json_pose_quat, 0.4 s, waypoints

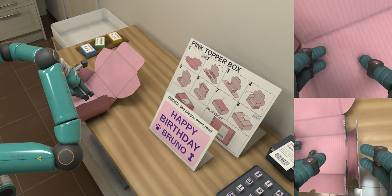R 539 -136 188, 47 16 -87, 0 -98 -18, 51, tips 0 -34 146, 12 33 147, -12 33 147. L 576 48 22, 43 -13 -89, -44 -90 -7, 49, tips 0 33 145, 12 -33 146, -12 -33 146. Base. Camera 282 -934 912, 41 60 -69, 83 -56 0
{"right": {"position": [0.539, -0.136, 0.188], "rotation": [0.088, -0.967, 0.023, -0.239], "gripper": 0.051, "thumb": [0.000, -0.034, 0.146], "index": [0.012, 0.033, 0.147], "middle": [-0.012, 0.033, 0.147]}, "left": {"position": [0.576, 0.048, 0.022], "rotation": [0.016, 0.946, -0.226, 0.230], "gripper": 0.049, "thumb": [0.000, 0.033, 0.145], "index": [0.012, -0.033, 0.146], "middle": [-0.012, -0.033, 0.146]}, "base": [0.000, 0.000, 0.000]}

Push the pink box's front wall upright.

{"right": {"position": [0.496, -0.092, 0.179], "rotation": [0.106, -0.954, -0.190, -0.208], "gripper": 0.084, "thumb": [0.000, -0.051, 0.146], "index": [0.012, 0.050, 0.147], "middle": [-0.012, 0.050, 0.147]}, "left": {"position": [0.576, 0.049, 0.008], "rotation": [0.011, 0.948, -0.227, 0.223], "gripper": 0.057, "thumb": [0.000, 0.040, 0.147], "middle": [-0.012, -0.035, 0.147]}}
